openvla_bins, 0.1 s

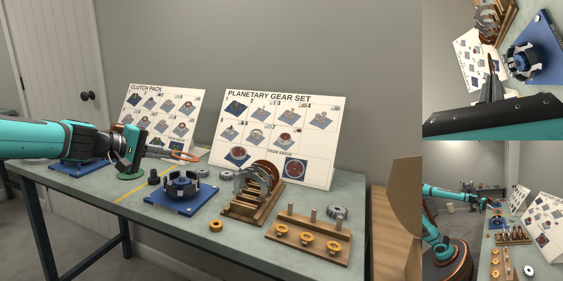R -120 34 708, 81 15 57, -28 95 14, 3. Camera 406, -1 -95 -32

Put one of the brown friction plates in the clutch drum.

128 132 129 128 128 128 0
